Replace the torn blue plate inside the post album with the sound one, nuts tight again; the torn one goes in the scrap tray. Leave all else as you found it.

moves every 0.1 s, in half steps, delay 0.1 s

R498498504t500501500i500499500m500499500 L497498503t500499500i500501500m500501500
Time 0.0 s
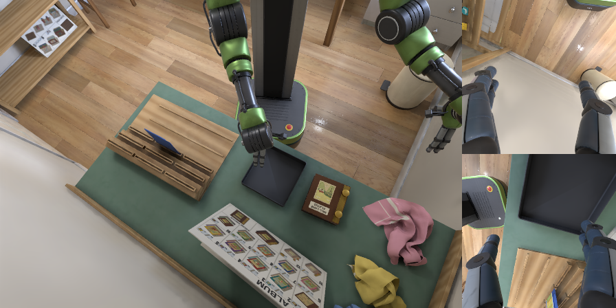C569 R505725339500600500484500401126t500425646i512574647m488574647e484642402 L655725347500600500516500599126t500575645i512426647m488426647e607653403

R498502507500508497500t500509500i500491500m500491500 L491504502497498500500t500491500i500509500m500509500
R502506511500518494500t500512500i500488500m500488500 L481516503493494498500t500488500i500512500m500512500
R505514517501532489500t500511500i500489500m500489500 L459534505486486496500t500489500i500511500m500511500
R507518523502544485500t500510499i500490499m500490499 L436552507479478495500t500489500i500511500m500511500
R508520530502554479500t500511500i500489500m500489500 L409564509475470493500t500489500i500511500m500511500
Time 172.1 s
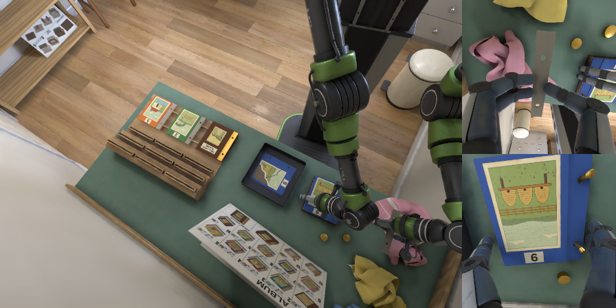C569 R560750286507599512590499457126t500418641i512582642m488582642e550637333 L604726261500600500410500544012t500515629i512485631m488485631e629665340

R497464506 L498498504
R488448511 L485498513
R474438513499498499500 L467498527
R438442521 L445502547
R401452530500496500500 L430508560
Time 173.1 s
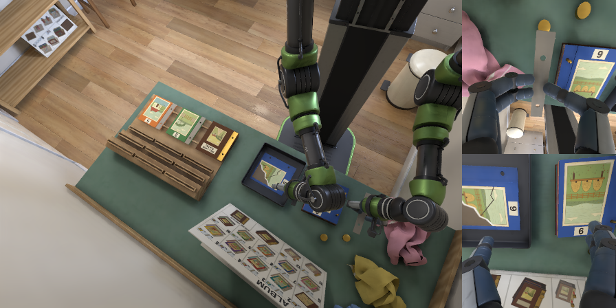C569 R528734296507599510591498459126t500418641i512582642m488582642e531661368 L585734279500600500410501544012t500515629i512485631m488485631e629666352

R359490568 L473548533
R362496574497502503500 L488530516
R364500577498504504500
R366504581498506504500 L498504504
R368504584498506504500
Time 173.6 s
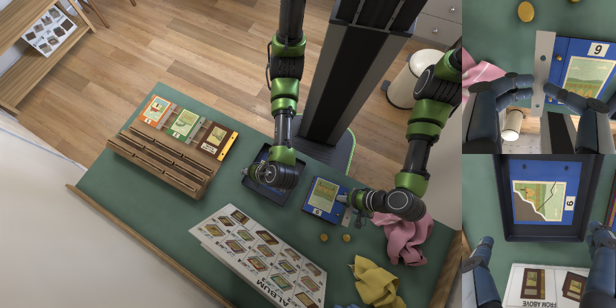C569 R500734311506599509591498458126t500418641i512582642m488582642e525665383 L581740283500600499409500542012t500515629i512485631m488485631e629666354

R369508588497506503500
R371508590497506503500
R372510591497506503500
R375510591496506504500
R376510593497506506500
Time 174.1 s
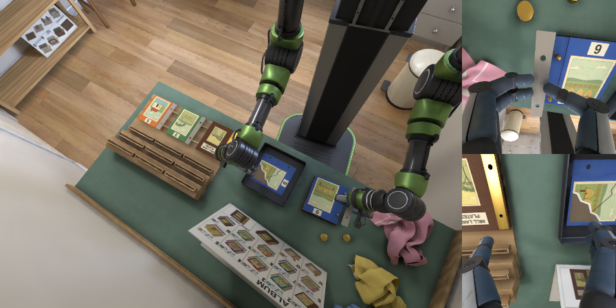C569 R473735329506600506589497454126t500418641i512582642m488582642e525666393 L581740283500600499409500542012t500515629i512485631m488485631e629666354

R376510593498506504500
R375508594498506504500
R373506593498506504500
R373504593497506503500
R373502593497504503500
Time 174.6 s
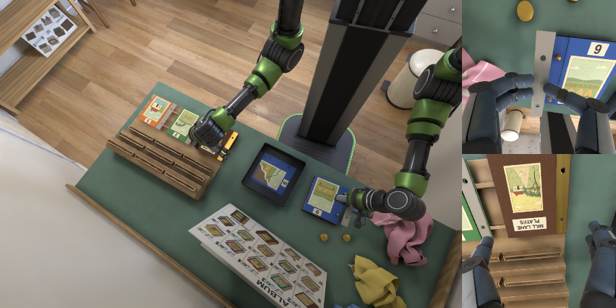C569 R447737349505600504587497450126t500418641i512582642m488582642e523666394 L581740283500600499409500542012t500515629i512485631m488485631e629666354

R373502593
R373500593498502504500
R372498591
R372496591497502506500
R373496593
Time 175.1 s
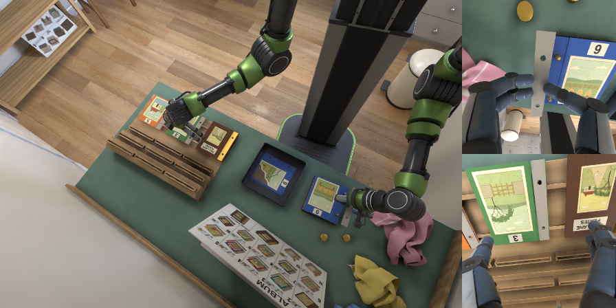C569 R421737368505600502586497449126t500418641i512582642m488582642e512665391 L581740283500600499409500542012t500515629i512485631m488485631e629666354

R375494594498500504500
R375494597498498504500
R377494597
R388496593497498503500
R402500586497498503500
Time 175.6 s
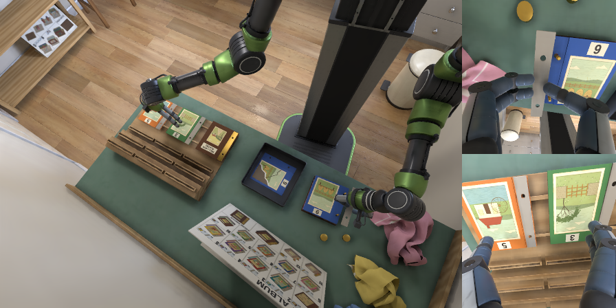C569 R396737387503600500586497449126t500418641i512582642m488582642e492659392 L581740283500600499409500542012t500515629i512485631m488485631e629666354

R430508566498498504500
R458516543
R482514522
hold
Lt500496497
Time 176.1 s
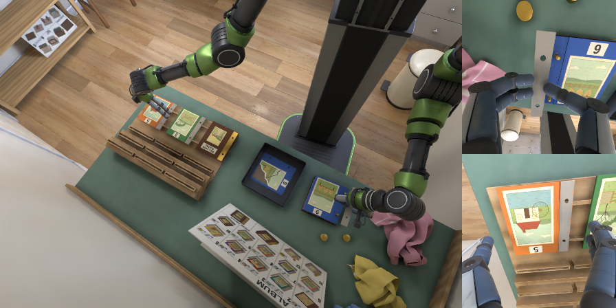C569 R386740396502600499587498450126t500418641i512582642m488582642e482655394 L581740283500600499409500542012t500515629i512485631m488485631e629666354

hold
hold
hold
hold
R504498502 L503500500
R506498500
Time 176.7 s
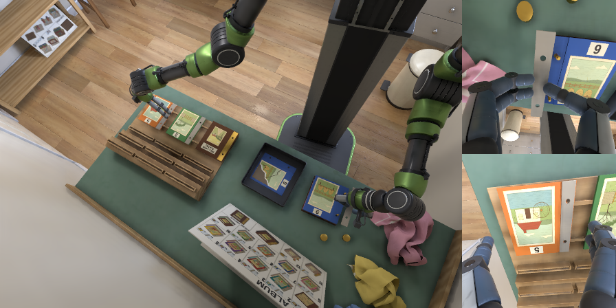C569 R386740396502600500587498450126t500418641i512582642m488582642e482655394 L581740283500600499409500542012t500515629i512485631m488485631e629666354

hold
hold
hold
L494500505
L485502511
L478504514
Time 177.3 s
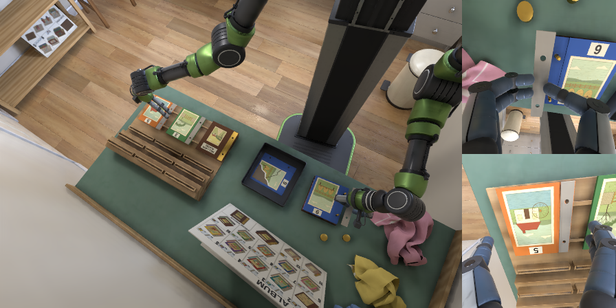C569 R387740396502600500587498450126t500418641i512582642m488582642e483655394 L580740284500600499409500542012t500515629i512485631m488485631e629666354

L477506516499500501500
L480508513
L485510511
L493508507
hold
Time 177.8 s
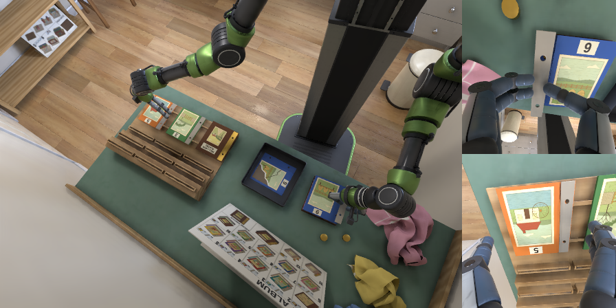C569 R387740396502600500587498450126t500418641i512582642m488582642e483655394 L576742286500600499409500542012t500515629i512485631m488485631e629666355

hold
hold
L501502501501500501500
L500502503503502500500
L500504503
L501506501
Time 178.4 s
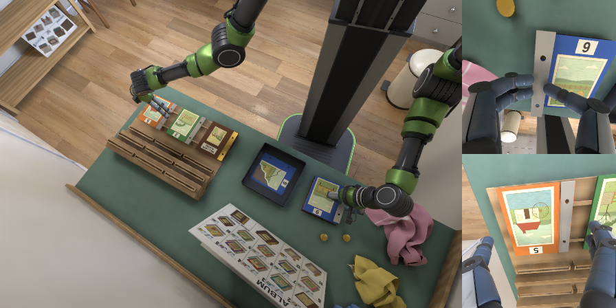C569 R387740396502600500587498450126t500418641i512582642m488582642e483655394 L575743286499600500410500543012t500515629i512485631m488485631e629666354

L503510500
L503510500
L503512500
L501514501
L501516501
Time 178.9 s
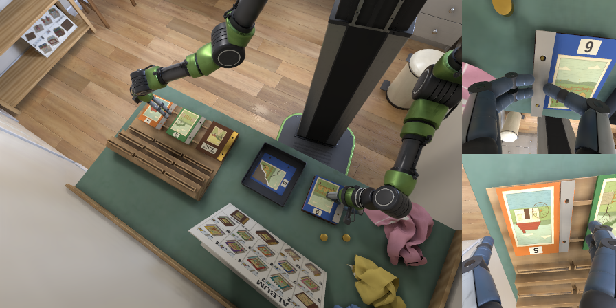C569 R387740396502600500587498450126t500418641i512582642m488582642e483655394 L575745286500600500410500543012t500515629i512485631m488485631e628666353

L500516500
L501518501
L501518501m500503498
hold
L503506500i500505497
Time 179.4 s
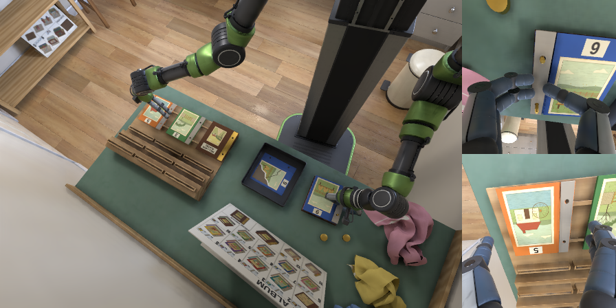C569 R387740396502600500587498450126t500418641i512582642m488582642e483655394 L575748286500600500410500543010t500514628i512485631m488488629e628666352

Lt500497499
hold
hold
Rt500498499i500499500 Lt500498499i500503499
Rt500501501i500496502m500497502 Lt500500499i500500501
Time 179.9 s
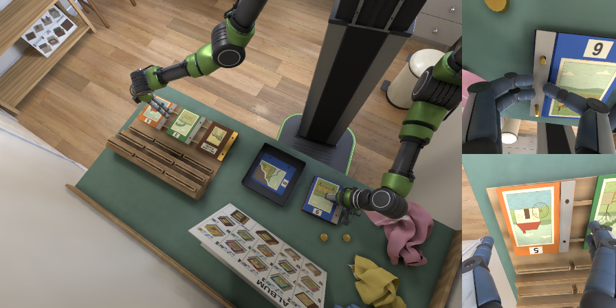C569 R387740396502600500587498450126t500418641i512582642m488582642e483655394 L575749286500600500410500543010t500514629i512485631m488489629e628666352

Rt500498499i500499500m500499500 Lt500501500i500498500m500498500
Rt500502501i500497501m500497501 Lt500503500i500497500m500497500
Rt500501501i500501500m500501500 Lt500505500i500496499m500494500
Ri500500501m500499501 Lt500505501m500494501
Rt500504502i500498501m500497502
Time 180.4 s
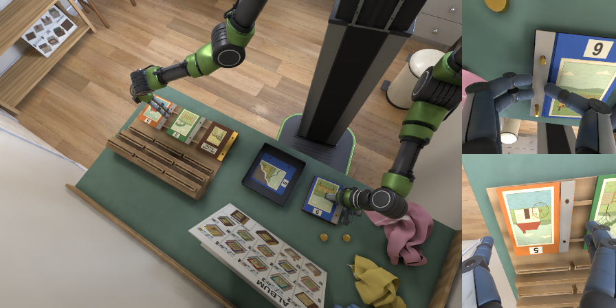C569 R387740396502600500587498450126t500418641i512580643m488580643e483655394 L575749286500600500410500543017t500517628i512482631m488485629e628666352

Rt500500501i500501500m500501500 Lt500503501m500498501
Ri500501499m500501499 Lt500503501
Rt500499499i500502499m500502499 Lt500504501
Lt500504502
hold
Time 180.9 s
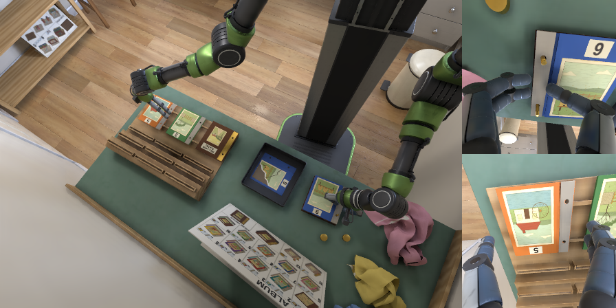C569 R387740396502600500587498450126t500419642i512580643m488580643e483655394 L575749286500600500410500543020t500519628i512481630m488482630e628666352

L501494501
L501480501
L503466500
L507454496t500499500
R504504502 L522444483m500499500
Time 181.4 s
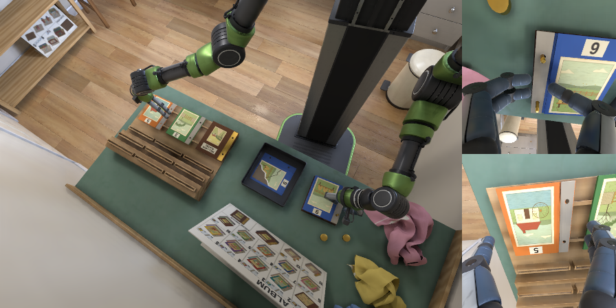C569 R387740396502600500587498450126t500419641i512580643m488581643e483655394 L575745286500600500410500543024t500522630i512481630m488482630e628666353

R504518502 L547436460500502500500
R504530502 L574432439500504500500
R506538500 L593434421
R504536499499500501500 L605440416
R503530500 L608448416
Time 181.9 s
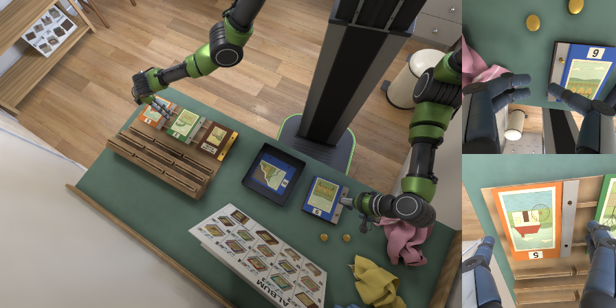C569 R387746396502600499587498450126t500419641i512580643m488581643e480653394 L589731274499600500411499545023t500521630i512481630m488481630e628666349

R503520500 L597460426501498499500
L578474440
L554486459
R501500501
hold
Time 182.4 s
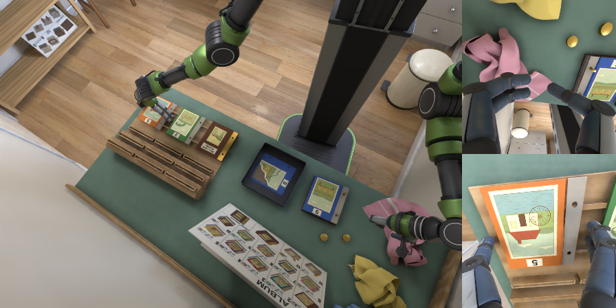C569 R387749396501600499587498450126t500419641i512580643m488581643e478652394 L603726262499600501410499544023t500521630i512481630m488481630e629665339

hold
L503500500
hold
Rt500501501i500496502m500495503
Rt500509504i500488504m500487504
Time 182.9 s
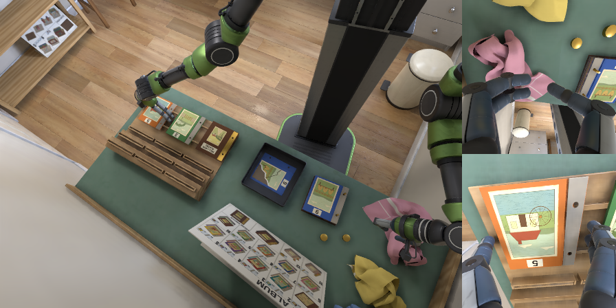C569 R387749396501600499587498450126t500419642i512580643m488580643e478652394 L604726261500600501410500544023t500521630i512481630m488481630e629665339

R501498501500502500500m500487503
Rt500509503i500491502m500489501
Rt500512501i500488500m500488500
Rt500503501i500499500m500498501
Rt500506503i500497502m500496502
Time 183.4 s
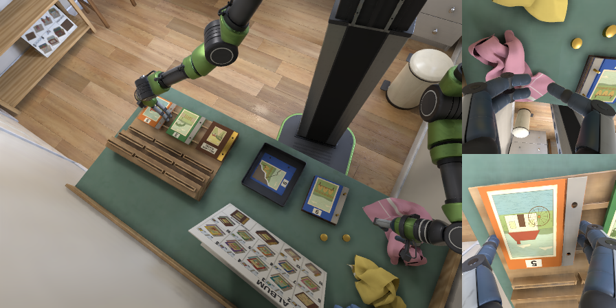C569 R387749396501600499586498449126t500426644i512569645m488569646e477652394 L604726261500600501410500544023t500521630i512481630m488481630e629665339

Rt500510504i500495503m500493503
Rt500510504i500492503m500491503
Rt500510503
hold
hold
Rm500491502
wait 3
R503496503
R503492503
R503488503
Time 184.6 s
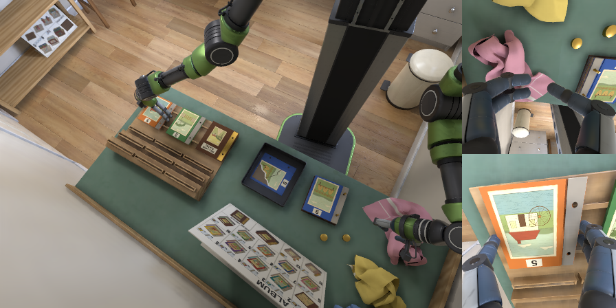C569 R387749396501600499586498449124t500428645i512569647m488569646e478652394 L604726261500600501410500544023t500521630i512481630m488481630e629665339

R501486501
R503482500
R503480500
R503478500
R503480500
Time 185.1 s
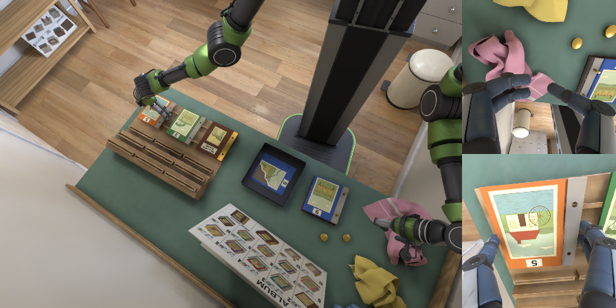C569 R387746396501600499586498449124t500428645i512569647m488569646e480653394 L604726261500600501410500544023t500521630i512481630m488481630e629665339

R501484501
hold
hold
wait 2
R503498500
R504492499
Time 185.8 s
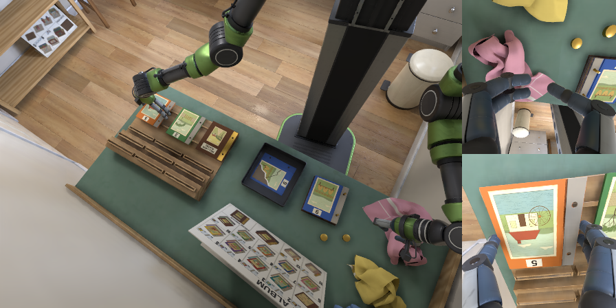C569 R387744396501600499586498449124t500428645i512569647m488569646e481654394 L604726261500600501410500544023t500521630i512481630m488481630e629665339

R509482498
R522476488
R541480474
R564484458
R584486443
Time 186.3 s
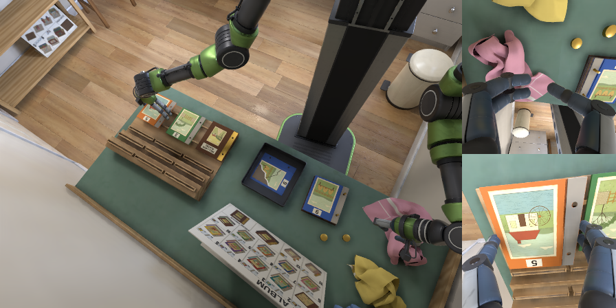C569 R394741391501600499586499449124t500428645i512569647m488569646e488658394 L604726261500600501410500544023t500521630i512481630m488481630e629665339

R597484437
R604486433
R608486432
R611488432
R610488433
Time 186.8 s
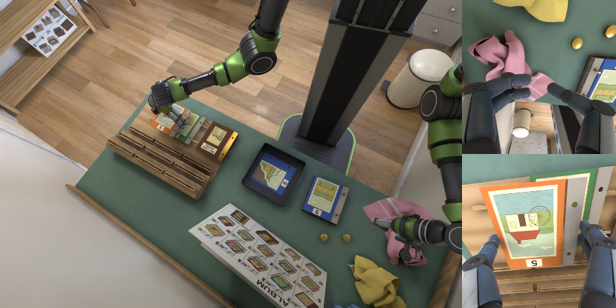C569 R413738378501600499586499449124t500428645i512569647m488569646e509664393 L604726261500600501410500544023t500521630i512481630m488481630e629665339

R611490435
R611492435
R611492438500498497500
R611492438
R612492439
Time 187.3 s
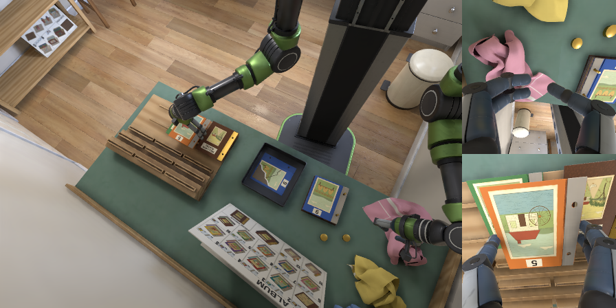C569 R435737364501600500587499450124t500428645i512569647m488569646e525666396 L604726261500600501410500544023t500521630i512481630m488481630e629665339

R612494439499498499500
R612496439
R612496439500498500500
R612496439499498499500
R614496438499496499500 L501498501
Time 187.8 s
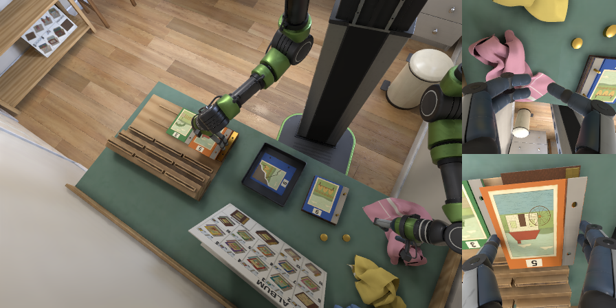C569 R458736351501600500587499451124t500428645i512569647m488569646e533666403 L604726261500600501410500544023t500521630i512481630m488481630e629665339

R611496438
R612498436
R612496436499496499500
R612496436
R612498436500496497500
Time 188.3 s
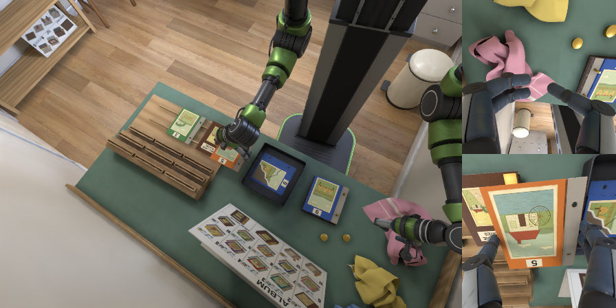C569 R481735337500600500588500453124t500428645i512569647m488569646e532666407 L604726261500600501410500544023t500521630i512481630m488481630e629665339

R611498435
R611498435500496497500
R612498436
R612498436
R612498436500498497500
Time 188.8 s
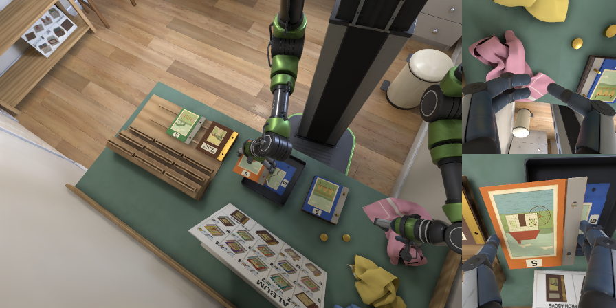C569 R506735322500600500589500455124t500428645i512569647m488569646e528666401 L604726261500600501410500544023t500521630i512481630m488481630e629665339

R612498436500496497500
R612498436
R614500438
R615500439
R616500441
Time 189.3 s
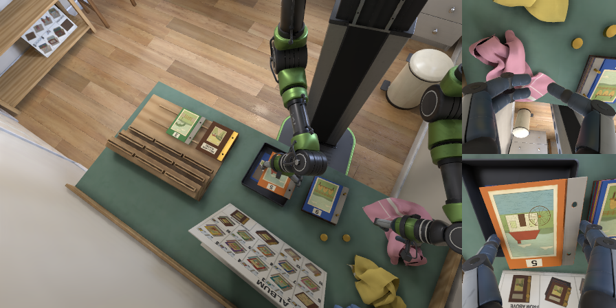C569 R527735310500600500590500456124t500428645i512569647m488569646e529666387 L604726261500600501410499544023t500521630i512481630m488481630e629665339

R615500442499498499500
R613500443
R606500450
R596500457
R575504467t500509503m500490503
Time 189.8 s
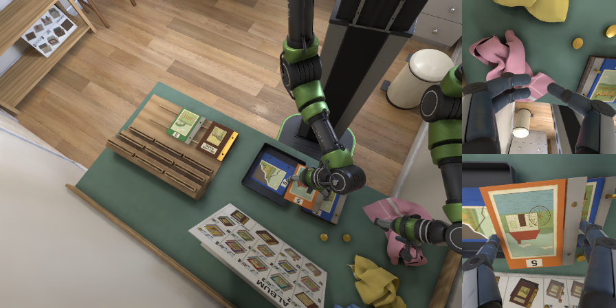C569 R549735298500600500590499457124t500428645i512569647m488569646e537662371 L604726261500600501410499544023t500521630i512481630m488481630e629665339

R551510479
R529512490
hold
hold
hold
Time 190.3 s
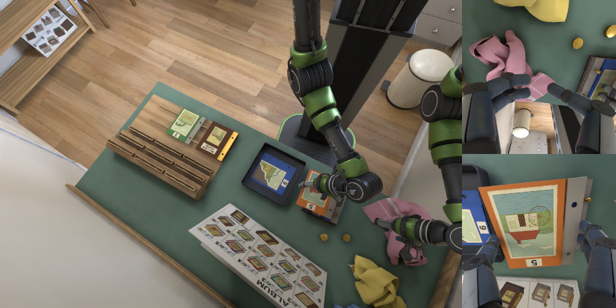C569 R556737295501600500590499457124t500427645i512569647m488568647e541660366 L604726261500600501410499544023t500521630i512481630m488481630e629665339

hold
R499500501
R501500501
R509502498
R517504495
R526506490
R530506489
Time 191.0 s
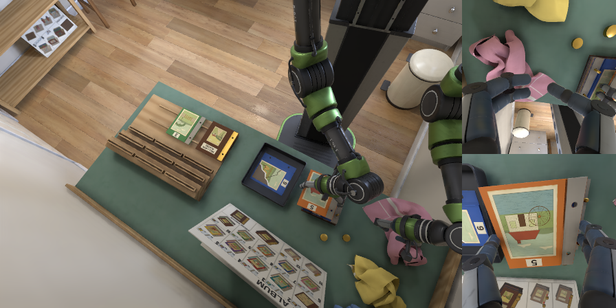C569 R558738294501600500590499457124t500427645i512569647m488568647e542659364 L604726261500600501410499544023t500521630i512481630m488481630e629665339

R529508487
R525510491
R517512495
R508514500
hold
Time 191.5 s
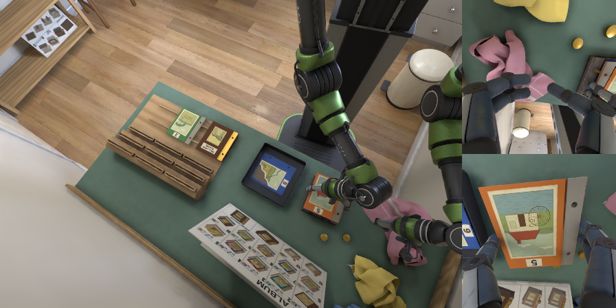C569 R563741292501600500590499457124t500427645i512569647m488568647e545656359 L604726261500600501410499544023t500521630i512481630m488481630e629665339

hold
R499500501
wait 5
R497498503
R496498504
hold
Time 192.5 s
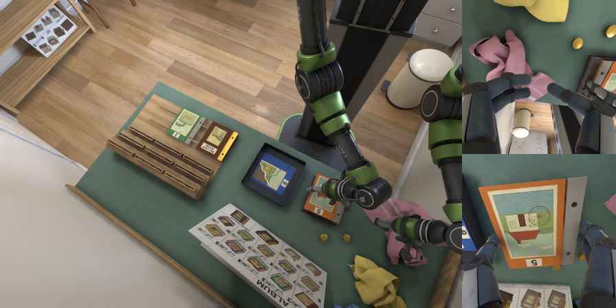C569 R563741292501600500590499457124t500427645i512569647m488568647e545656359 L604726261500600501410499544023t500521630i512481630m488481630e629665339

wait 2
R500498503
hold
R500502503
R500504503
R500506503
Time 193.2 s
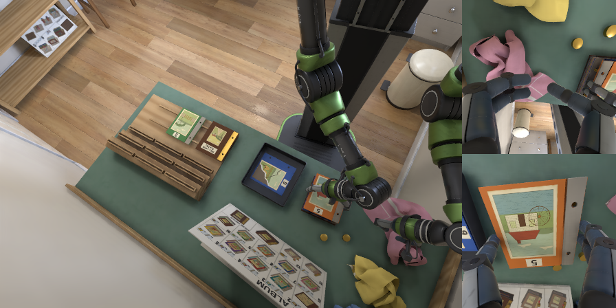C569 R563742292501600500590499457124t500427645i512569647m488568647e545656359 L604726261500600501410499544023t500521630i512481630m488481630e629665339

R500506503
R500508503
R499508501
hold
hold
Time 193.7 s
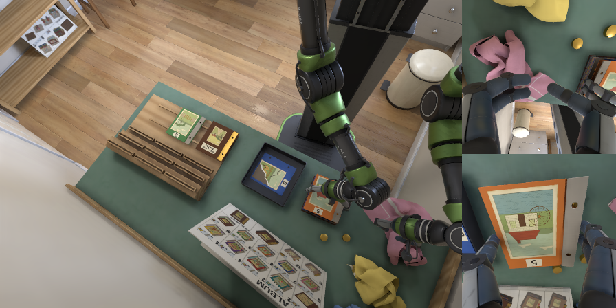C569 R563743292501600500590499457124t500427645i512569647m488568647e546656358 L604726261500600501410499544023t500521630i512481630m488481630e629665339

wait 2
R500498503
hold
R501496501
R501496501
hold
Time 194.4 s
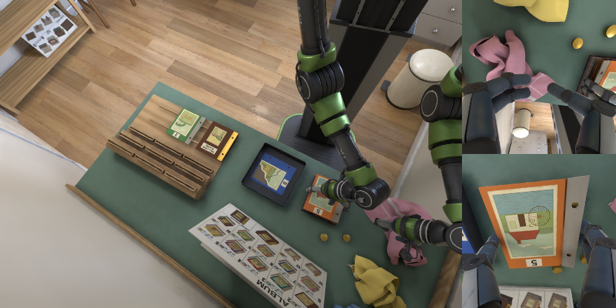C569 R563743292501600500590499457124t500427645i512569647m488568647e546656358 L604726261500600501410499544023t500521630i512481630m488481630e629665339

hold
hold
hold
R500498503
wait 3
R497498503
R496498504
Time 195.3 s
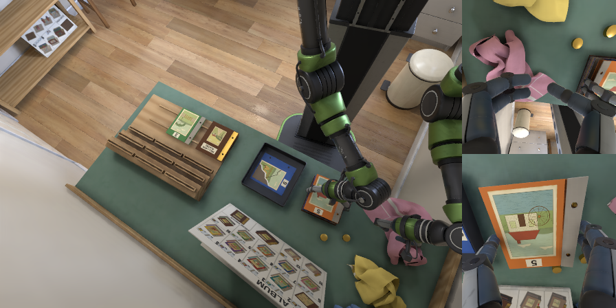C569 R563743292501600500590499457124t500427645i512569647m488568647e546656358 L604726261500600501410499544023t500521630i512481630m488481630e629665339

R494498505
hold
hold
hold
R499496501
R499494501
